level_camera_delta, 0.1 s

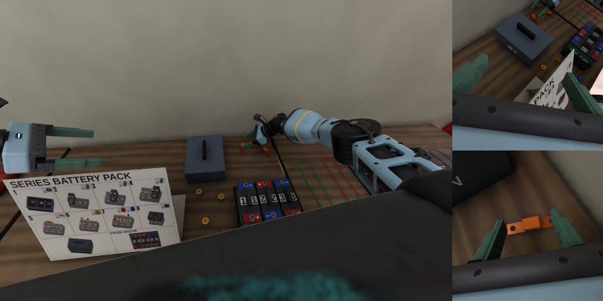R 101 569 560, -69 70 17, 22 -1 97, 65. L -340 280 257, 64 57 51, 62 1 -79, 110. Base. Camera 615, 0 75 66, 100 0 0

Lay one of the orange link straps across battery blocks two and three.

R497509503500500500480 L500500500
